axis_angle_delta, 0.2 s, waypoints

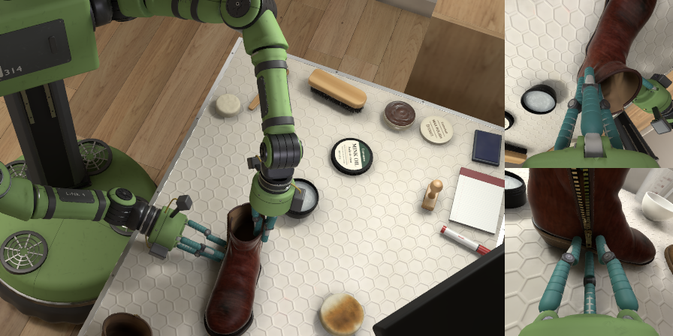R 563 237 843, 65 72 -24, 60 -30 74, 26. L 591 321 923, 19 -17 -97, 38 -90 23, 11. Camera 1231 -73 2370, -46 26 -85, 40 92 6

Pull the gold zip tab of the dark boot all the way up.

right position: 0.1 0.1 0.0
left position: 0.0 0.0 0.0; rotation: 0.18 -0.68 -0.71 0.5; gripper: 0.0
